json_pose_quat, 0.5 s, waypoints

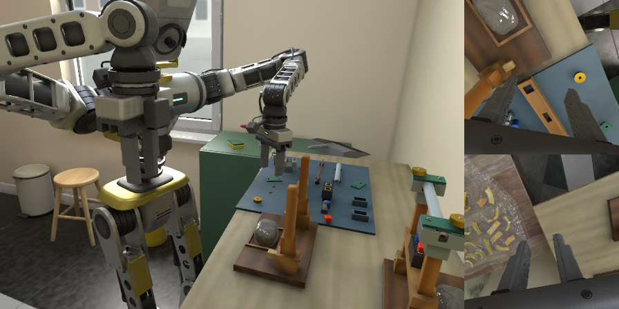R 403 -330 333, 0 0 -100, -20 98 0, 29. L 352 149 175, 0 0 -100, -91 41 0, 60. Base. Camera 790 -615 532, -57 75 -34, 79 61 2
{"right": {"position": [0.403, -0.330, 0.333], "rotation": [0.001, -0.101, 0.995, -0.001], "gripper": 0.029}, "left": {"position": [0.352, 0.149, 0.175], "rotation": [0.001, -0.541, 0.841, -0.002], "gripper": 0.060}, "base": [0.000, 0.000, 0.000]}

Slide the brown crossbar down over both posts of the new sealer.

{"left": {"position": [0.364, 0.278, 0.092], "rotation": [0.000, -0.762, 0.648, 0.000]}}
